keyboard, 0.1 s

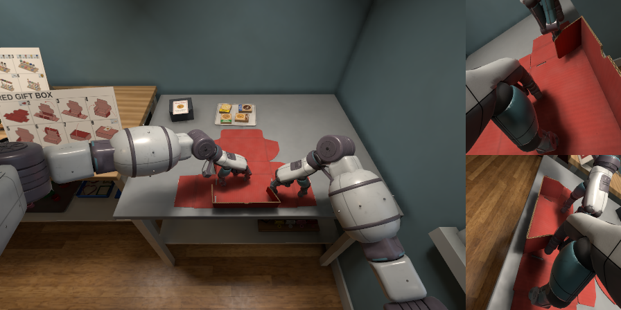R 205 689 436, 10 100 -1, -98 10 19, 46, tips 21 13 152, 21 104 153, 8 54 93. L 9 725 513, 0 100 1, -96 0 -27, 48, tips 22 -11 153, 22 -104 154, 9 -54 93. Base. Head 0 48. Camera 747, 0 74 67, 100 0 0

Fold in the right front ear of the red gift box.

R> a12 f3 s6 L> x4 thumb 0 -1 0
